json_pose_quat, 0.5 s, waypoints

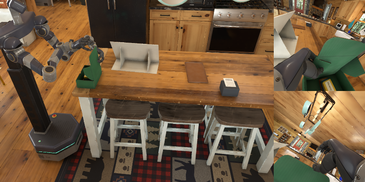R 546 5 333, 90 1 -43, 43 0 90, 52, tips 15 14 124, 21 80 126, 4 81 125, -13 81 121, -27 82 109. L 556 80 160, 1 -82 -57, -100 -1 0, 4, tips 14 -34 124, 21 -52 126, 4 -56 122, -12 -59 121, -28 -57 109. Base. Camera 1121 -1545 1170, -11 77 -62, 99 13 -2
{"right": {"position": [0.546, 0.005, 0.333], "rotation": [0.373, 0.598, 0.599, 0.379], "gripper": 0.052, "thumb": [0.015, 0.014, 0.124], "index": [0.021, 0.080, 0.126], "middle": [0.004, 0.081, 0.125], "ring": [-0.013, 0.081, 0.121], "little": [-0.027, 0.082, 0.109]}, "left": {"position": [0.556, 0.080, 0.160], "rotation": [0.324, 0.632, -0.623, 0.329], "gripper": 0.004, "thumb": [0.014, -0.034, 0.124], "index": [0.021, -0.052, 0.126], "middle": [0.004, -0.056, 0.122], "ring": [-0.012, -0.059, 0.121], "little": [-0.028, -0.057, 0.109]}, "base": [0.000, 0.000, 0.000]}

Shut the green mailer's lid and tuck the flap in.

{"right": {"position": [0.591, 0.006, 0.344], "rotation": [0.412, 0.568, 0.576, 0.419], "little": [-0.028, 0.083, 0.109]}, "left": {"position": [0.556, 0.079, 0.158], "rotation": [0.323, 0.632, -0.624, 0.328], "gripper": 0.000, "thumb": [0.015, -0.056, 0.114], "index": [0.019, -0.031, 0.117], "ring": [-0.012, -0.055, 0.121], "little": [-0.028, -0.055, 0.109]}}
